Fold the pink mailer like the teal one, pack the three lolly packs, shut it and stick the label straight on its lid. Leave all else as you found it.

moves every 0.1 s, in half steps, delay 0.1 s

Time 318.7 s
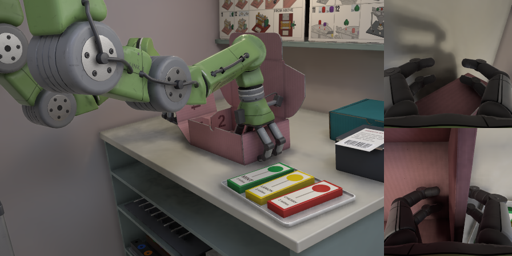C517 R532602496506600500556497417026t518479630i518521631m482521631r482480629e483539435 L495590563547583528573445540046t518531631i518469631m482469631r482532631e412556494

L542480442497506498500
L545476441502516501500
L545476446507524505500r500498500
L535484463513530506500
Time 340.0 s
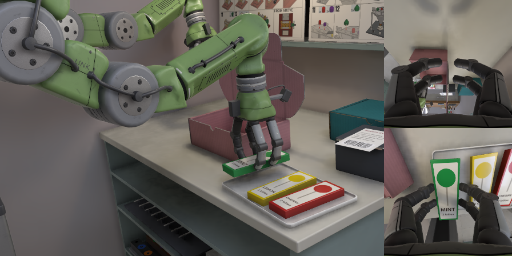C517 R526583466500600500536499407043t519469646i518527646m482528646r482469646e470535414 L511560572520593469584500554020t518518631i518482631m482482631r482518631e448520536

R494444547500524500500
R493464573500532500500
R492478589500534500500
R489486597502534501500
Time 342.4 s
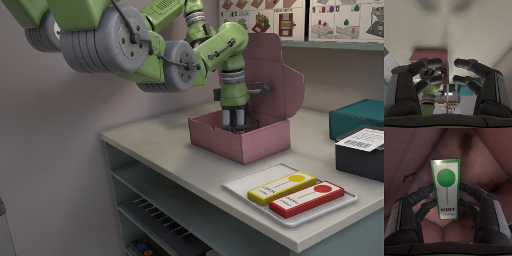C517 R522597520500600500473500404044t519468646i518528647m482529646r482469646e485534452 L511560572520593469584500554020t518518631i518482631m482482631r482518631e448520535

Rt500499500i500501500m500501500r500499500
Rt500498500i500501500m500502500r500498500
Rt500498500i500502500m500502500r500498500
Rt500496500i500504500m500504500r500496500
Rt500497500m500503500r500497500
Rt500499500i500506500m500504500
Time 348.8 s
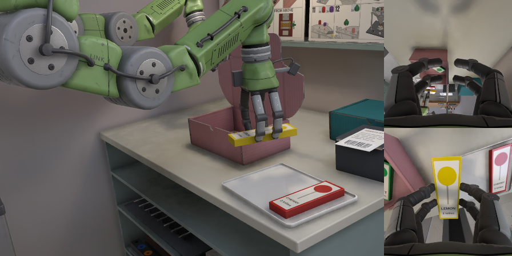C517 R529576478500600499511499401043t519470646i518529646m482529646r482470647e477532424 L511560572520593469584500554020t518518631i518482631m482482631r482518631e448520536

R479496602503528499500
R479498602503528499500
R481502601502528501500
R481502601502526501500
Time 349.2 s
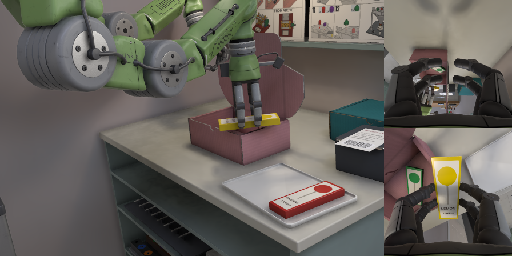C517 R525576498500600499492499400043t519470646i518529646m482529646r482470647e483531439 L511560572520593469584500554020t518518631i518482631m482482631r482518631e448520536

R481502601503526499500
R483502595504526498500
R488500557503516499500 L498498496
R496500517
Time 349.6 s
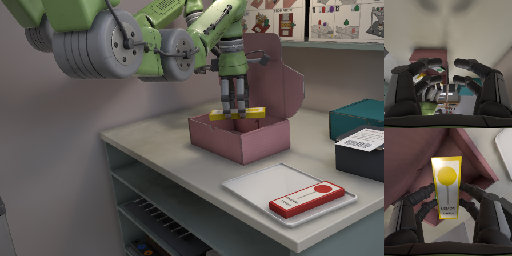C517 R521576520500600499473499404043t519470646i518529646m482529646r482470647e485527453 L511560573520593469584500554020t518518631i518482631m482482631r482518631e448520535

R501500496
hold
hold
hold
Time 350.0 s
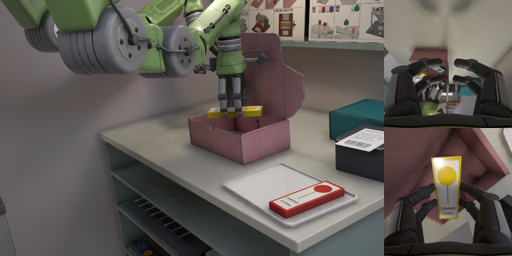C517 R521576520500600500473500404043t519470646i518529646m482529646r482470647e485528453 L511560572520593469584500554020t518518631i518482631m482482631r482518631e448520535

R501528498501500498500
R501556498
R501562496
R502552497
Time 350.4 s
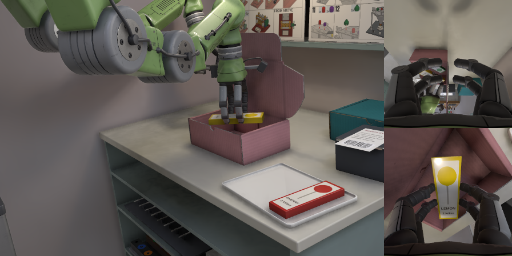C517 R522584520500600500473500404043t519470646i518529646m482529646r482470647e485532452 L511560573520593468584500554020t518518631i518482631m482482631r482518631e448520536

R501544496
R499532497t500506498i500491498m500491498r500510497
R499516497t500502499i500497499m500497499r500503499
Rt500499500i500501500m500501500r500499500
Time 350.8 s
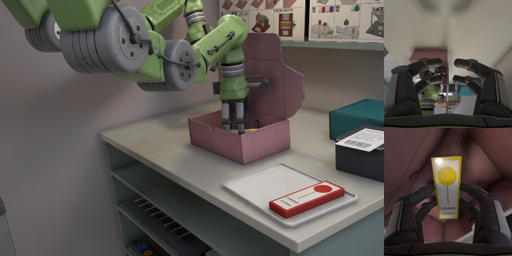C517 R522593520500600500473500404044t519470646i518529646m482530646r482470646e485534452 L511560572520593469584500554020t518518631i518482631m482482631r482518631e448520535

R498500496t500499500i500501500m500501500r500499500
Rt500498500i500502500m500502500r500498500
Rt500498500i500502500m500502500r500498500
Rt500495500i500506500m500506500r500494500
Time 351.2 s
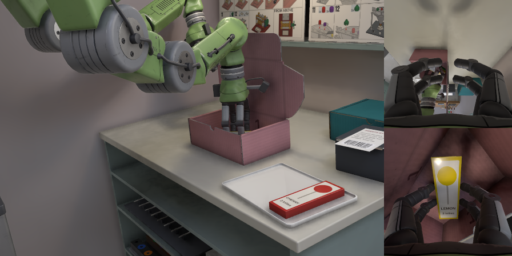C517 R522593520500600500473500404049t519467646i518532646m482532646r482468646e485534452 L511560572520593469584500554020t518518631i518482631m482482631r482518631e448520535

Rr500495500
hold
hold
R499490497
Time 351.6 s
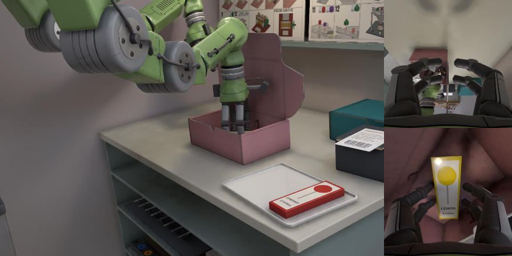C517 R522593520500600500473500404058t519463646i518537646m482537646r482463646e485534452 L511560572520593469584500554020t518518631i518482631m482482631r482518631e448520536

R499456497
R500422493
R506416473500494500500
R515430447500488500500
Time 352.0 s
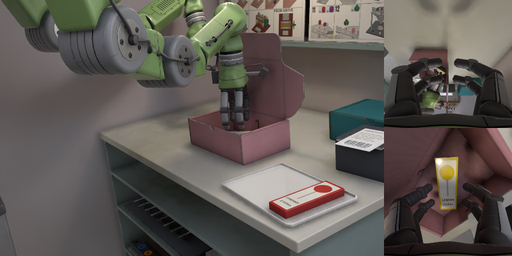C517 R523580518500600501475501403058t519463646i518537646m482537646r482463646e485531451 L511560573520593468584500554020t518518631i518482631m482482631r482518631e448520536

R523456421498482499500
R529484401498476499500
R532498393498474499500
R530502392498474499500
